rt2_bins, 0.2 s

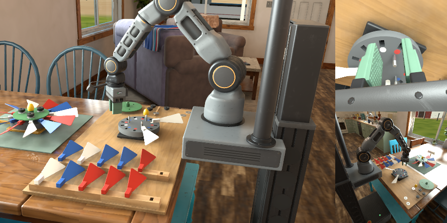R 498 -92 884, 2 0 -100, 60 -80 1, 30. Base. Camera 78 1111 1353, 15 -92 -35, -98 -18 4

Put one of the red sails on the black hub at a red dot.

0 111 170 128 128 127 151 174 128 128 128
